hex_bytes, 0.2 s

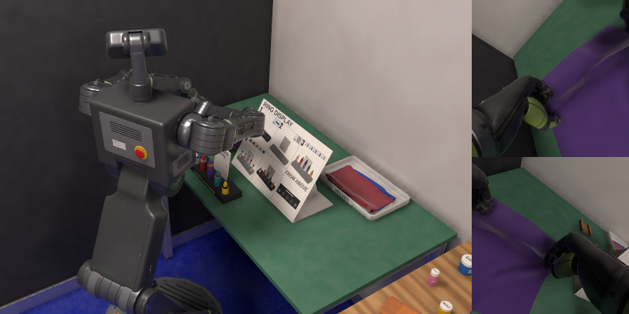R -42 1304 1905, -4 100 8, 86 0 50, 0, tips 16 40 124, 21 54 124, 5 49 121, -12 55 122, -27 57 109. L -133 1327 2087, -6 100 -1, -91 -6 -42, 46, tips 15 -16 124, 21 -77 125, 4 -78 125, -13 -78 122, -27 -80 109. Base. Camera 1347, 0 59 81, 100 -1 0

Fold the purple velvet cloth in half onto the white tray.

800800800800800800FFF8008008008008008008008008008008008008008008008017FE8267EC7FD800868800800800800800800800800800800800800800800800800800800
